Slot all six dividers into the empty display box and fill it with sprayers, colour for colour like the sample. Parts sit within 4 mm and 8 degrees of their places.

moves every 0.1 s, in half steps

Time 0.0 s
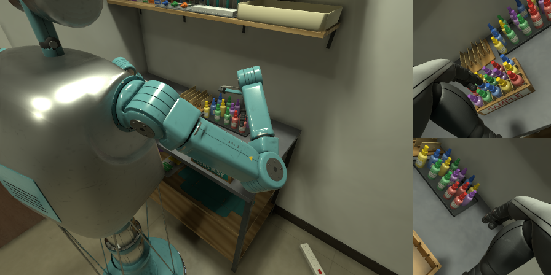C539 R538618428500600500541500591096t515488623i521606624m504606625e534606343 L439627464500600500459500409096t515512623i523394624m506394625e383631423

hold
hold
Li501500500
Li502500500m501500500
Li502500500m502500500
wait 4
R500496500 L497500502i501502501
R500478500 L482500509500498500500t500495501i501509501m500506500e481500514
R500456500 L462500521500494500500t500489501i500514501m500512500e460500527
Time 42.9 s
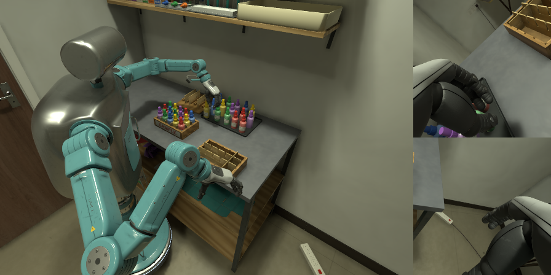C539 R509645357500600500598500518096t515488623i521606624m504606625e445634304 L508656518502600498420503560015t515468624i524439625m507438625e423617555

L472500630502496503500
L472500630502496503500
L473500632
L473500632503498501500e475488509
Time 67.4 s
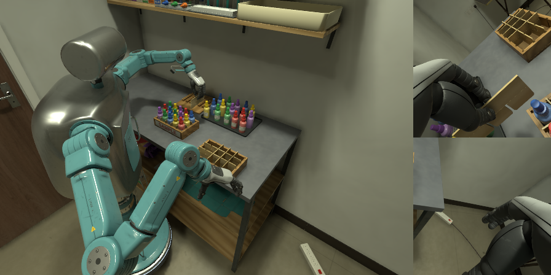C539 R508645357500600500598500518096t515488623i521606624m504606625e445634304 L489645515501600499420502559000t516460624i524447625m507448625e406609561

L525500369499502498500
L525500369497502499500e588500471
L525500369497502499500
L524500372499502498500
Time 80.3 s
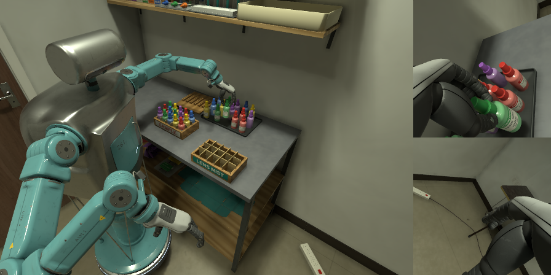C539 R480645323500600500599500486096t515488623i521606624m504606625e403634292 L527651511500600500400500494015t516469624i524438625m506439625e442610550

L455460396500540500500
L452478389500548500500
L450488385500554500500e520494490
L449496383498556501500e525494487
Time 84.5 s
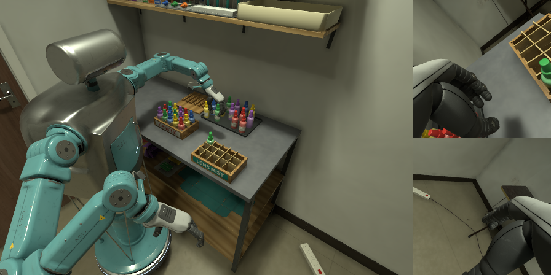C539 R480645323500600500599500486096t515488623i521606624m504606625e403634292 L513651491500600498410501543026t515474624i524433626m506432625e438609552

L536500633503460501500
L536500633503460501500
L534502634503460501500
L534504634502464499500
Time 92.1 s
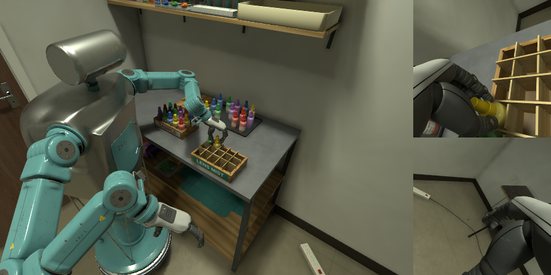C539 R480645323500600500599500486096t515488623i521606624m504606625e403634292 L513668452501600500400501494020t514472624i524437626m506437626e472623522

L501452502t500502500i500497500m500497500
L506436506t500504500i500496500m500496500
L513434518t501502500i500496500
L540446546
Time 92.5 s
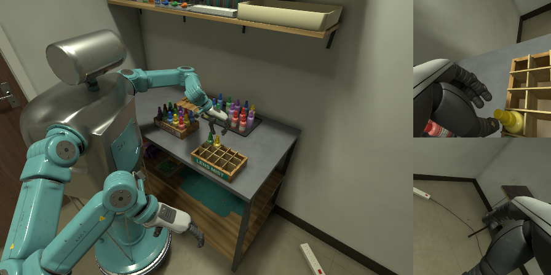C539 R480645322500600500599500486096t515488623i521606624m504606625e403634292 L515655454501600500400501494027t514475624i524433626m506433626e472618523

L564464573e472472543
L577482591m501499500
L582490598500502500500
L584498598
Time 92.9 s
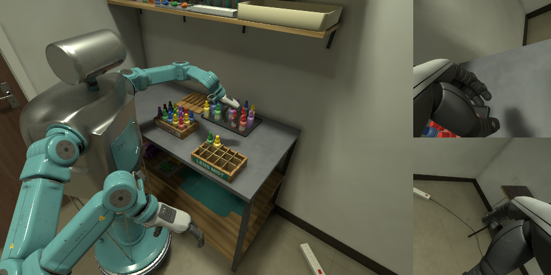C539 R480645322500600500599500486096t515488623i521606624m504606625e403634292 L531651473500600500400500494028t515474624i524432626m507432626e466614532

L585500600500502500500
L584502598
L584500598
L584504598502502499500e507492493
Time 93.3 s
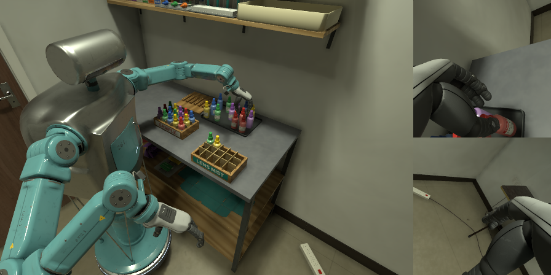C539 R480645323500600500599500486096t515488623i521606624m504606625e403634292 L549652494500600500400500495028t515474624i524432626m507432626e464614534

L583508597
L574518586
L558530567
L535534542
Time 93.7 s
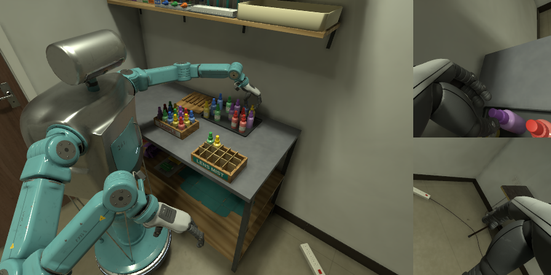C539 R480645323500600500599500486096t515488623i521606624m504606625e403634292 L563656511500600500400500496028t515474624i524432626m507432626e468614529

L518528517
L506516501
L502506499500500500500
hold
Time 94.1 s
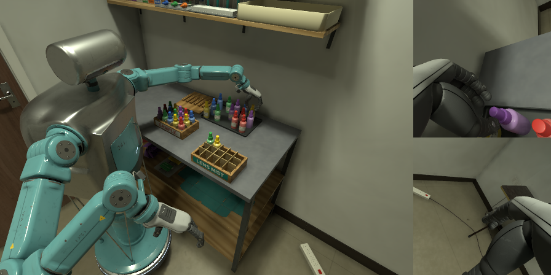C539 R480645322500600500599500486096t515488623i521606624m504606625e403634292 L564659512500600500400500496028t515474624i524432626m507432626e469616528

hold
hold
L499528498
L498554497
L499558498
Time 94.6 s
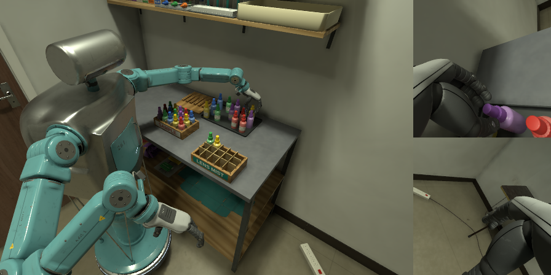C539 R480645322500600500599500486096t515488623i521606624m504606625e403634292 L564665512500600500400500496028t515474624i524432626m507432626e469618527

L500542500
L500522500
hold
hold
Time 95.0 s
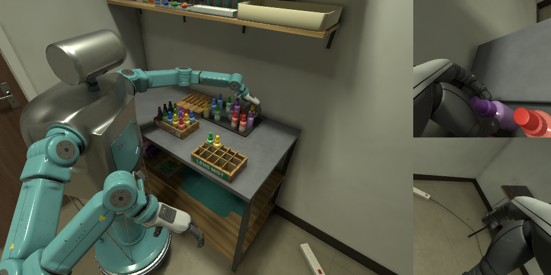C539 R480645322500600500599500486096t515488623i521606624m504606625e403634292 L564670512500600500400500496028t515474624i524432626m507432626e469620527

L500500500t500497500i500504500m500504500
L500502500t500495500i500507500m500506500
Lt500495500m500506500
Lt500495500i500506500m500506500
Lt501496499i500503499m500502499
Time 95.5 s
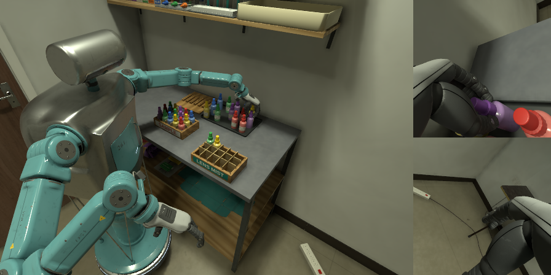C539 R480645322500600500599500486096t515488623i521606624m504606625e403634292 L564670512500600500400500496019t515471625i524437626m507438626e469620527

Lt501488496i499507497m499505497
Lt502480493i498510496m499508495
L500496500t502481494i498509497m499508496
L499476498t502480493i498510496m500509496
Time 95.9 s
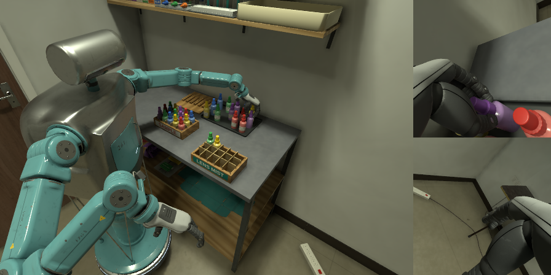C539 R480645323500600500599500486096t515488623i521606624m504606625e403634292 L564670512500600500400500496016t515469624i524438625m506438625e469620527

L500450500i498511496
L500418500
L498394497499502498500e505454504
L489384483500506500500e500450504
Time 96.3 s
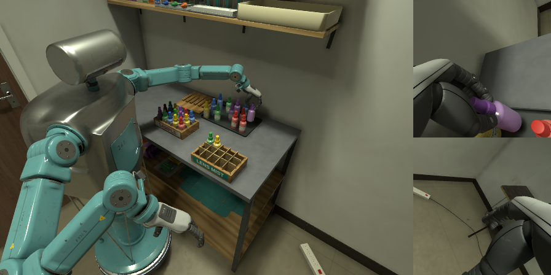C539 R480645323500600500599500486096t515488623i521606624m504606625e403634292 L564655512500600500400500497015t515469624i524439625m507438625e469614528

L476392465500514500500e497456507
L458420436500530500500
L444450413498546501500
L435478404498558501500
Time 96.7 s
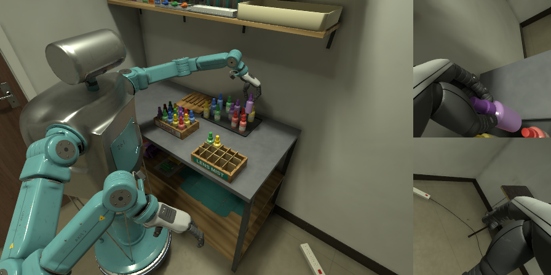C539 R480645322500600500599500486096t515488623i521606624m504606625e403634292 L556638499500600500401500517015t515469624i524439625m507438625e467608530

L436492401498566501500
L438502404498570501500
L439502406498570501500
L440502408498570501500e510502489
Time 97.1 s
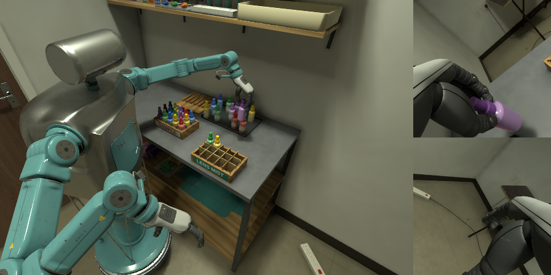C539 R480645323500600500599500486096t515488623i521606624m504606625e403634292 L543636479500600499421501561015t515469624i524439625m507438625e467610531

L439502406498570501500e518502480
L438500400498568501500
L435502399499566503500
L439504406499556503500
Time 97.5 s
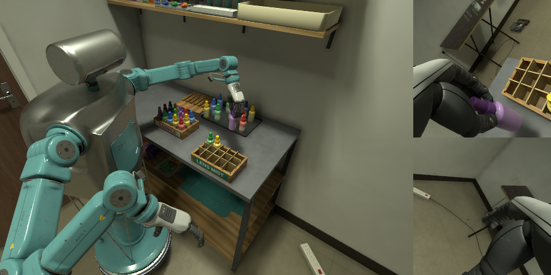C539 R480645323500600500599500486096t515488623i521606624m504606625e403634292 L530637459499600499459500591015t515469624i524439625m507438625e471611525

L448502419498542501500
L464504445498526501500
L478506469498512501500
L492504486
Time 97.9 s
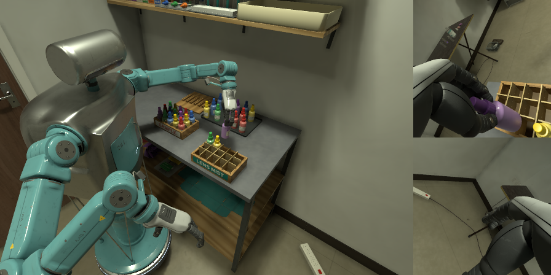C539 R480645322500600500599500486096t515488623i521606624m504606625e403634292 L522638446499600499480501598015t515469624i524439625m507438625e475613520

hold
L500500500500500500500
hold
hold
L500520500501500497500
